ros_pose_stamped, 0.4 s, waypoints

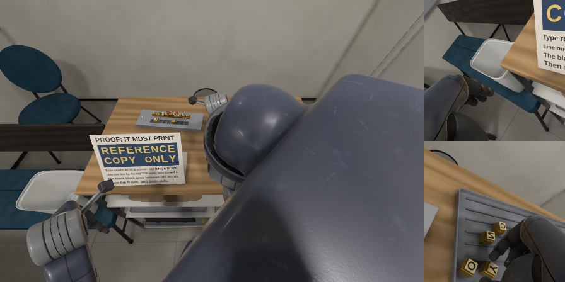R 276 -551 59, 0 0 -100, 13 -99 0, 13, tips 15 27 124, 15 66 125, 6 44 74, -10 40 66, -21 39 60. L 428 3 97, 0 0 -100, -100 0 0, 96, tips 15 12 123, 21 -106 124, 4 -106 125, -13 -107 122, -28 -104 102. Base. Head -62 54. Camera 66 -66 639, 27 -52 -81, -88 -47 0
right_pose: {position: {x: 0.2758, y: -0.5505, z: 0.0595}, orientation: {x: 0.998, y: 0.066, z: 0.000, w: 0.000}}
right_gripper: {position: 0.0125}
right_thumb: {thumb_x: 0.0150, thumb_y: 0.0273, thumb_z: 0.1244}
right_index: {index_x: 0.0154, index_y: 0.0659, index_z: 0.1255}
right_middle: {middle_x: 0.0063, middle_y: 0.0438, middle_z: 0.0738}
right_ring: {ring_x: -0.0100, ring_y: 0.0405, ring_z: 0.0656}
right_little: {little_x: -0.0215, little_y: 0.0389, little_z: 0.0597}
left_pose: {position: {x: 0.4284, y: 0.0035, z: 0.0971}, orientation: {x: 0.707, y: -0.707, z: -0.001, w: 0.000}}
left_gripper: {position: 0.0960}
left_thumb: {thumb_x: 0.0150, thumb_y: 0.0120, thumb_z: 0.1231}
left_index: {index_x: 0.0211, index_y: -0.1057, index_z: 0.1242}
left_middle: {middle_x: 0.0040, middle_y: -0.1062, middle_z: 0.1253}
left_ring: {ring_x: -0.0126, ring_y: -0.1069, ring_z: 0.1215}
left_little: {little_x: -0.0282, little_y: -0.1044, little_z: 0.1022}
base: {forward: 0.0000, left: 0.0000, turn_left: 0.000}
head: {pan: -1.083, tilt: 0.943}

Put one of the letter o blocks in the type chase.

right_pose: {position: {x: 0.2926, y: -0.5481, z: 0.0364}, orientation: {x: 0.997, y: 0.073, z: -0.001, w: -0.001}}
right_thumb: {thumb_x: 0.0151, thumb_y: 0.0271, thumb_z: 0.1244}
right_index: {index_x: 0.0153, index_y: 0.0649, index_z: 0.1253}
right_middle: {middle_x: 0.0063, middle_y: 0.0439, middle_z: 0.0740}
right_ring: {ring_x: -0.0101, ring_y: 0.0405, ring_z: 0.0652}
right_little: {little_x: -0.0212, little_y: 0.0389, little_z: 0.0597}
left_pose: {position: {x: 0.4284, y: 0.0034, z: 0.0970}, orientation: {x: 0.707, y: -0.707, z: -0.002, w: 0.001}}
base: {forward: 0.0002, left: 0.0001, turn_left: 0.000}
head: {pan: -1.081, tilt: 0.942}
